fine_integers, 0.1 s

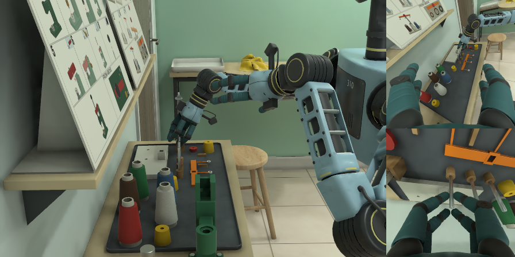R 556 -320 96, 52 9 -85, -17 99 0, 6, tips 19 -9 132, 19 12 132, -19 9 131, -19 -8 131. L 394 79 343, 48 -77 -42, -87 -39 -29, 112, tips 19 66 131, 19 -66 131, -19 -66 131, -19 66 131. Base. Camera 519 1091 621, -1 -94 -33, -100 2 -2
55622,-32023,9604,-2231,25729,611,555,1856,-928,13198,1857,1247,13174,-1857,867,13104,-1857,-842,13105,39407,7854,34259,18744,-14773,14319,11170,1857,6610,13104,1857,-6616,13100,-1857,-6616,13100,-1857,6614,13101,0,0,0

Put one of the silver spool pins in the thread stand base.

55634,-32029,9578,-2229,25731,613,286,1856,-671,13045,1857,997,13018,-1857,506,13102,-1857,-480,13103,39435,7842,34248,18743,-14780,14326,11170,1857,6612,13103,1857,-6616,13100,-1857,-6616,13100,-1857,6616,13100,-23,10,1
